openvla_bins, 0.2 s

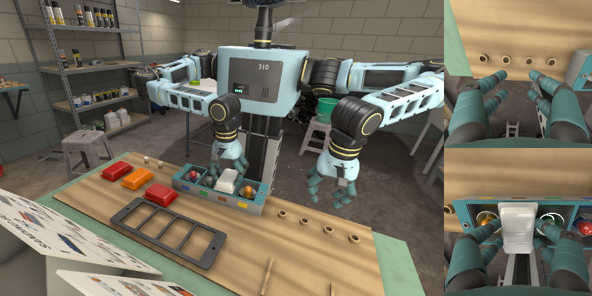R 19 89 649, 6 87 48, -93 -14 35, 47, tips 19 -32 131, 19 32 131, -19 32 131, -19 -32 131. L 266 122 534, 1 83 56, -92 -21 33, 33, tips 19 25 131, 19 -25 131, -19 -25 131, -19 25 131. Base. Camera 464, 4 -88 -47

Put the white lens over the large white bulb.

128 130 129 125 122 139 75 128 128 128 128 128 128 128 128 128 128 128 128 128 128 128 128 128 128 77 128 128 128 128 128 128 128 128 128 128 128 128 128 128 128
